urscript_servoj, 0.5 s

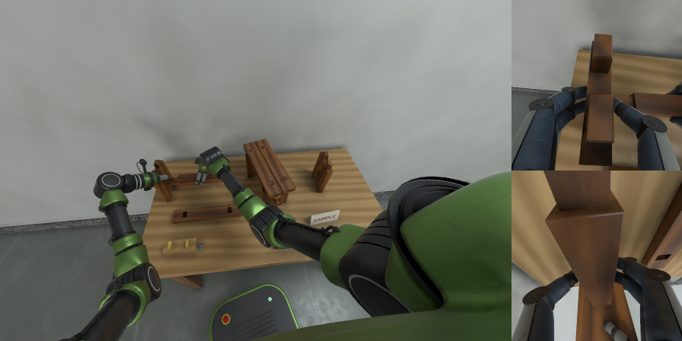R joints -19 32 69 -2 -56 -137, 712 54 849, 7 46 -89, -97 22 3, 32, tips 0 -24 145, 12 25 146, -12 25 146. L joints 11 25 84 53 -88 57, 737 221 904, 67 -15 -72, -23 -97 -2, 20, tips 0 19 144, 12 -18 145, -12 -17 145. Torso joints 577. Base. Camera 107 -25 1578, 59 -22 -78, -35 -94 0
servoj([-0.3332, 0.5602, 1.2072, -0.0331, -0.9690, -2.3926]) # right
rq_move(191) # right
set_thumb([0.000, -0.024, 0.145]) # right
set_index([0.012, 0.025, 0.146]) # right
set_middle([-0.012, 0.025, 0.146]) # right
servoj([0.1932, 0.4350, 1.4599, 0.9219, -1.5417, 0.9930]) # left
rq_move(215) # left
set_thumb([0.000, 0.019, 0.144]) # left
set_index([0.012, -0.018, 0.145]) # left
set_middle([-0.012, -0.017, 0.145]) # left
set_torso([0.577])
set_base([0.000, 0.000, 0.0000])

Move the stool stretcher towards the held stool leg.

servoj([-0.3959, 0.6386, 1.0749, -0.0912, -0.9184, -2.3111]) # right
rq_move(220) # right
set_thumb([0.000, -0.001, 0.136]) # right
set_index([0.012, 0.004, 0.139]) # right
set_middle([-0.012, 0.003, 0.139]) # right
servoj([0.1931, 0.4339, 1.4607, 0.9220, -1.5409, 0.9922]) # left
rq_move(244) # left
set_thumb([0.000, -0.001, 0.136]) # left
set_index([0.012, 0.001, 0.137]) # left
set_middle([-0.012, 0.001, 0.138]) # left
set_base([0.000, 0.000, 0.0005])
